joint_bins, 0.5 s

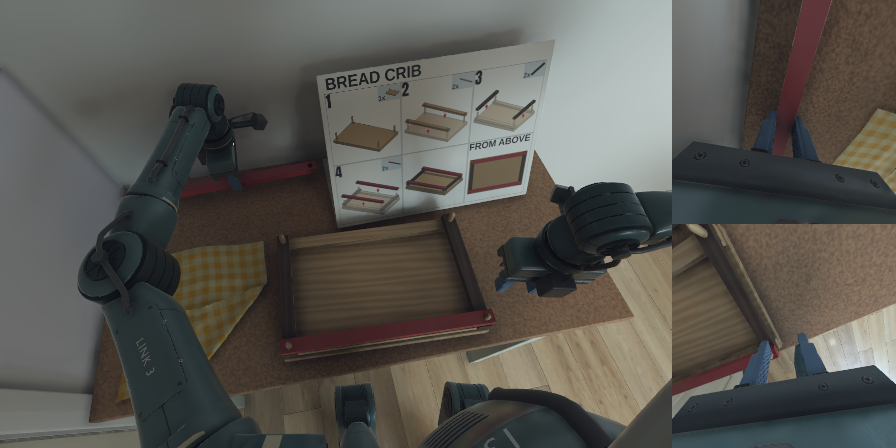R joints 92 40 -89 130 -87 91 -87, 321 -110 114, 0 0 -100, -6 -100 0, 38. L joints 78 41 -76 50 79 -89 -71, 593 394 42, -1 0 -100, -98 -19 0, 22. Torso joints 311. Base. Camera 149 160 639, 48 2 -88, -1 -100 -3

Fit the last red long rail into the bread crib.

128 128 128 128 128 128 128 89 132 184 142 232 140 98 172 0 128 128 128 128
